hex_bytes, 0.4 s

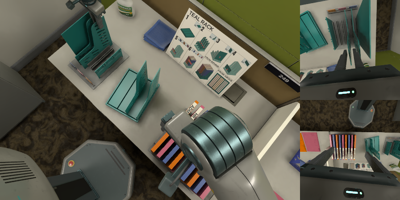R 85 531 20, 0 100 0, -63 0 77, 128. L -259 886 642, -1 100 1, -73 -1 69, 24. Camera 1139, 0 96 27, 100 0 0

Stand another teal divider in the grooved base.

8058007FE800800800000804804807800800800CF9
